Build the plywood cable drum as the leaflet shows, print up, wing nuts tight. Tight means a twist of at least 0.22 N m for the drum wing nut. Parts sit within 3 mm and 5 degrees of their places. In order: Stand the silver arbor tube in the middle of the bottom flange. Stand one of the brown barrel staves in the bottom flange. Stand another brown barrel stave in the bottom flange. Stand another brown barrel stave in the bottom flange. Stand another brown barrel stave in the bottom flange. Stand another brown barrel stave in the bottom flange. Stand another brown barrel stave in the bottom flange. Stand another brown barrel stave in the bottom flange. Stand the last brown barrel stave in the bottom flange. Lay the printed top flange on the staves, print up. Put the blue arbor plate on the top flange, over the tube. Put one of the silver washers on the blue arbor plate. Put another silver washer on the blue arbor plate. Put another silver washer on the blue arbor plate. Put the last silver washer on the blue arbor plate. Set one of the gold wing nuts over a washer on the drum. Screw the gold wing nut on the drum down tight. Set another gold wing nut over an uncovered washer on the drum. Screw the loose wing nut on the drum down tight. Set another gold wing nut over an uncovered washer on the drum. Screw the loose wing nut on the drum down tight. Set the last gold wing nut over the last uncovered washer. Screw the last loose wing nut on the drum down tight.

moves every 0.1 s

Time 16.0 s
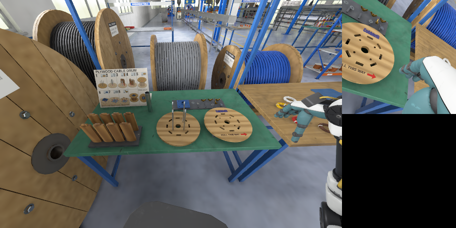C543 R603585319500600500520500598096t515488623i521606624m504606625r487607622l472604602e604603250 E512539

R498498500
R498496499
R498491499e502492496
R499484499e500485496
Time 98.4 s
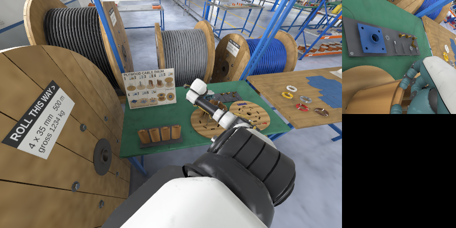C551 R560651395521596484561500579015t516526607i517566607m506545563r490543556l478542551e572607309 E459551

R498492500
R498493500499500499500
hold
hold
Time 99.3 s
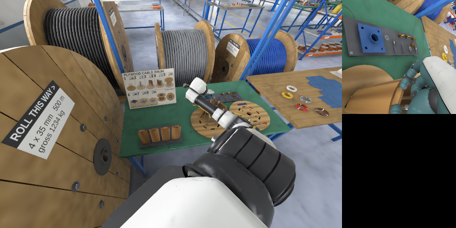C551 R559650394522596483561500579015t517526607i517566607m506545563r490543556l478542551e571607310 E459551

R498499495
R499499496
R499500498
R499500499
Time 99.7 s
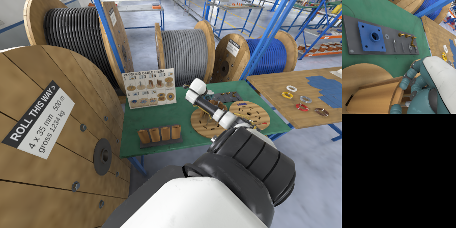C551 R559650393522596483561500579015t517526607i517566607m506545563r490543556l478542551e572607309 E459551

R499502499
R500503499
R500503499
R500504499500500501500
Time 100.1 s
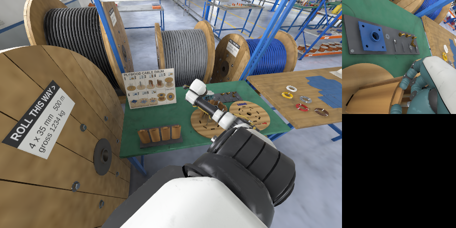C551 R559651393522596483561500580015t516526607i517566607m506545563r490543556l478542551e572607310 E459551

R501506499499500502500
R503508499499500502500
R503508499
R502508498499500501500t502515494i503484494
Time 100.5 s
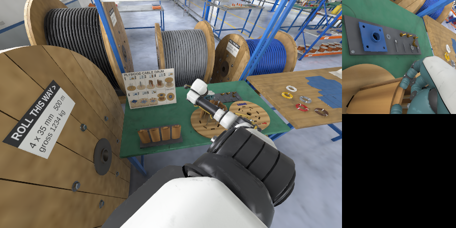C551 R560652394520596484560501580015t516526606i517567607m506545563r490543556l478542551e573606310 E459551

hold
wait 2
R500507497
R499505497
R499502497
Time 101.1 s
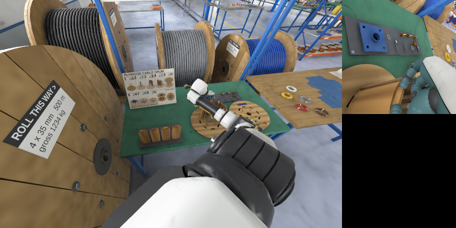C551 R560652394520597484560501580015t517526607i518566607m506545563r490543556l478542551e574606310 E459551

R498499497499500499500
R497496497499500498500
R496494497
R497493498
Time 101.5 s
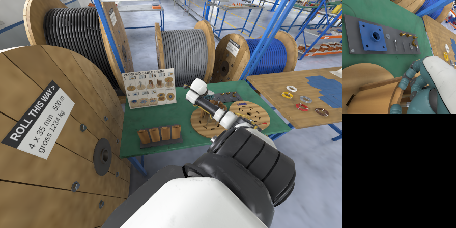C551 R559651393521596483561501580015t517526607i518566608m506545563r490543556l478542551e573606309 E459551

R498493499500500499500
hold
hold
hold
